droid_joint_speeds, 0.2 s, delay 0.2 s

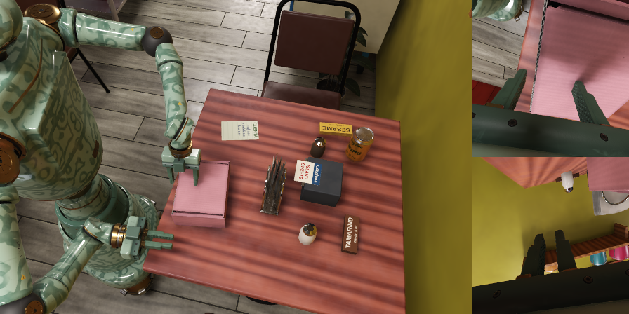R joints 37 64 -98 125 -28 -100 148, 398 -293 944, 99 -10 -11, 10 100 -1, 16. L joints 86 5 -105 83 107 -70 1, 425 -82 922, -3 -26 -97, 99 -12 0, 66. Torso joints 384. Base. Camera 576 -652 1910, 1 55 -83, 100 -2 0

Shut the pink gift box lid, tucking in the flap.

[0.00, 0.00, 0.00, 0.00, 0.00, 0.00, 0.00, 0.86, -0.04, -0.02, -0.01, -0.04, -0.03, 0.02, -0.02, 0.40, 0.000, 0.000, 0.000, 0.00]
